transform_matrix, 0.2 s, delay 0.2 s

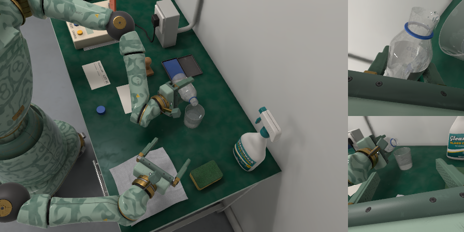R 707 37 116, 21 97 -14, 98 -21 -1, 110. L 677 309 96, 51 86 -7, 16 -18 -97, 57. Camera 757 -290 921, -9 49 -87, 93 35 10
right matrix: 0.035 0.977 0.209 0.707 0.134 -0.212 0.968 0.037 0.990 -0.006 -0.138 0.116; gripper: 0.110
left matrix: 0.847 0.159 0.507 0.677 -0.481 -0.177 0.859 0.309 0.227 -0.971 -0.073 0.096; gripper: 0.057

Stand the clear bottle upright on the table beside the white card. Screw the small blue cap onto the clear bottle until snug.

right matrix: 0.034 0.977 0.209 0.707 0.134 -0.212 0.968 0.037 0.990 -0.005 -0.138 0.117
left matrix: 0.738 0.402 0.542 0.675 -0.370 -0.430 0.823 0.309 0.564 -0.808 -0.169 0.083; gripper: 0.055
